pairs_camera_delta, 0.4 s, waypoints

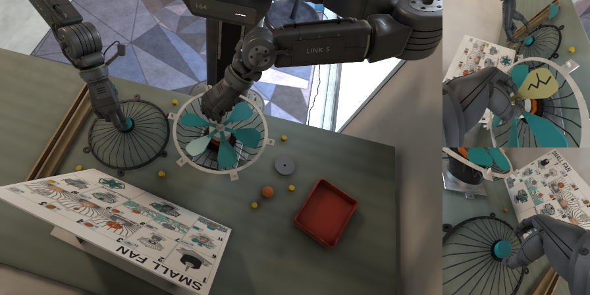R -273 -86 727, -4 42 90, 37 85 -38, 55, tips 12 5 104, 20 73 106, 5 73 105, -8 34 56, -18 33 50. L -9 -81 677, 6 52 85, 94 -31 12, 2, tips 14 -26 91, 16 -45 92, 5 -37 57, -9 -35 50, -18 -34 45. Base. Camera 732, 4 -42 -90

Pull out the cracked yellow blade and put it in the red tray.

R: position x=+0 y=+0 z=+0 thumb thumb_x=+0 thumb_y=+0 thumb_z=+0 index index_x=+0 index_y=+0 index_z=+0 middle middle_x=+0 middle_y=+1 middle_z=+0 little little_x=+1 little_y=+0 little_z=+0 | L: position x=+41 y=+15 z=-40 rotation rx=+0.9 ry=-2.5 rz=-3.6 grip=-2 thumb thumb_x=+1 thumb_y=-3 thumb_z=-1 index index_x=+1 index_y=+4 index_z=-2 middle middle_x=+0 middle_y=+0 middle_z=+0 ring ring_x=+0 ring_y=+0 ring_z=-1 little little_x=+0 little_y=+0 little_z=+0 | base forward=+0 left=+0 turn_left=+0.0
